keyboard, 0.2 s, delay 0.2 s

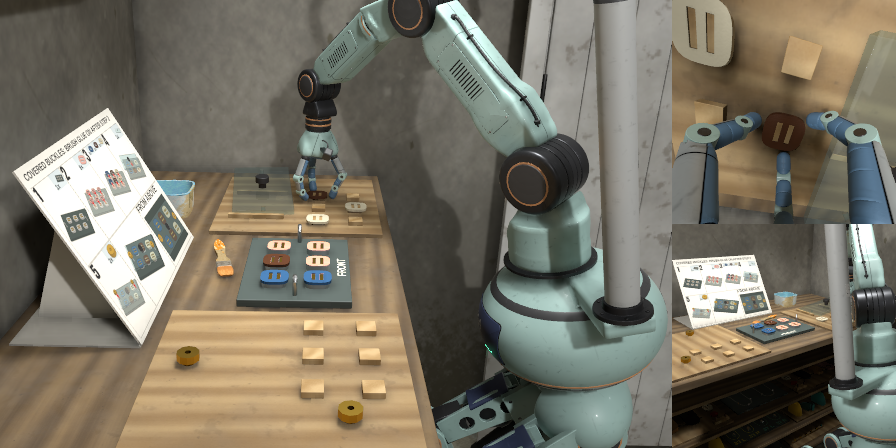R -31 512 1554, 0 100 1, -97 0 25, 58, tips 0 -37 146, 32 19 146, -33 18 146. Base. Camera 539, 1 36 93, 100 -3 0

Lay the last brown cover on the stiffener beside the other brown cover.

> k1 x5 thumb 0 5 0 index -4 -2 0 middle 4 -2 0
